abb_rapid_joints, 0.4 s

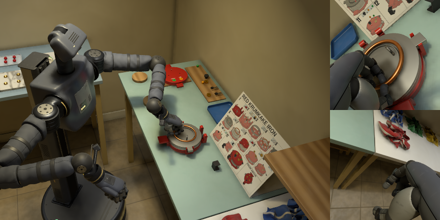R joints 83 94 -73 121 84 -63 20, 449 -400 185, 0 0 -100, 99 17 0, 23, tips 15 20 124, 15 74 126, 6 43 74, -10 40 66, -21 39 60. L joints 81 31 -93 109 45 -95 110, 542 111 57, 2 -5 -100, -86 -50 1, 0, tips 17 -39 104, 19 -55 107, 7 -45 63, -10 -43 56, -22 -42 51. Torso joints 686. Base. Camera 809 -1081 1295, -20 73 -66, 96 29 4
T_ROB_R: MoveAbsJ [83.1,93.9,-73.1,121.0,83.5,-63.2,19.8], vmax, fine, tool0;
T_ROB_R: g_MoveTo 22.9;
T_ROB_R: Set_thumb [15.1,20.5,124.2];
T_ROB_R: Set_index [15.0,73.7,125.6];
T_ROB_R: Set_middle [6.3,43.1,74.3];
T_ROB_R: Set_ring [-9.7,40.2,65.7];
T_ROB_R: Set_little [-21.5,39.4,59.8];
T_ROB_L: MoveAbsJ [81.4,31.3,-93.5,109.0,45.0,-94.6,109.7], vmax, fine, tool0;
T_ROB_L: g_MoveTo 0.0;
T_ROB_L: Set_thumb [17.5,-39.1,104.5];
T_ROB_L: Set_index [18.9,-54.6,106.9];
T_ROB_L: Set_middle [6.7,-45.3,62.9];
T_ROB_L: Set_ring [-9.9,-43.1,55.7];
T_ROB_L: Set_little [-21.7,-41.7,50.9];
Set_torso [686.4];
Set_base [0.0,0.0,0.0];

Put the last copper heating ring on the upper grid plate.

T_ROB_R: MoveAbsJ [82.8,94.0,-73.4,121.0,83.2,-62.6,19.8], vmax, fine, tool0;
T_ROB_R: g_MoveTo 22.8;
T_ROB_R: Set_thumb [15.0,20.6,124.2];
T_ROB_R: Set_index [15.3,73.9,125.9];
T_ROB_R: Set_middle [6.2,43.4,73.8];
T_ROB_R: Set_ring [-9.8,40.2,65.7];
T_ROB_R: Set_little [-20.8,39.2,59.3];
T_ROB_L: MoveAbsJ [80.9,31.1,-94.0,108.6,44.3,-94.0,110.1], vmax, fine, tool0;
T_ROB_L: Set_thumb [19.5,-50.5,98.0];
T_ROB_L: Set_index [21.9,-41.5,97.4];
T_ROB_L: Set_middle [6.6,-45.4,63.0];
T_ROB_L: Set_ring [-10.0,-43.4,55.5];
T_ROB_L: Set_little [-21.3,-41.7,50.9];
Set_torso [689.3];
